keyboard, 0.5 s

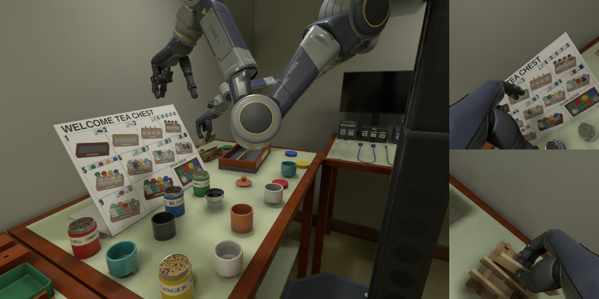R -97 277 1051, -1 100 1, -90 -1 44, 1, tips 15 39 124, 24 55 125, 6 55 125, -10 43 56, -22 42 51. L -131 45 651, 0 100 0, 87 0 -50, 96, tips 15 12 123, 23 -106 124, 6 -106 125, -10 -40 66, -21 -39 60. Base. Camera 368, -1 30 95, 100 3 0

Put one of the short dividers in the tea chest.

R> d49 r5 s3 i1 q21 j1 x1
